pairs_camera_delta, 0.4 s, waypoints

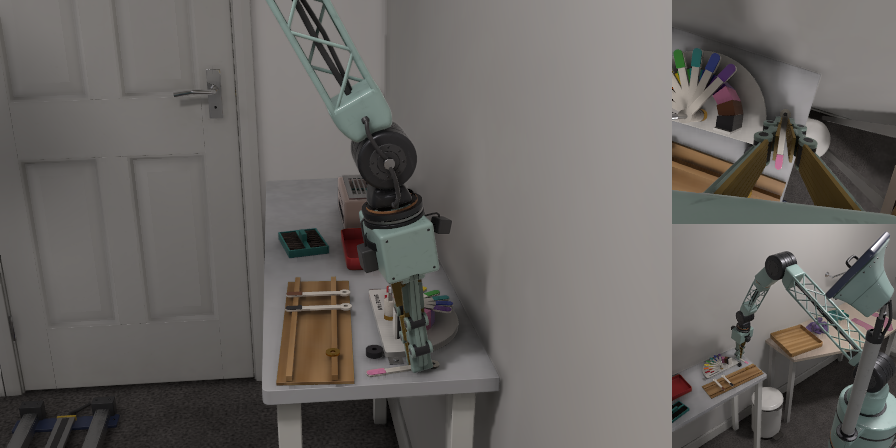R 130 206 1227, 19 91 38, 24 34 -91, 10. Base. Camera 649, -2 -94 -35

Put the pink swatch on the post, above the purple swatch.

position x=-2 y=-36 z=-2 rotation rx=-1.1 ry=-19.0 rz=-6.1 grip=-3 | base forward=+0 left=+0 turn_left=+0.0
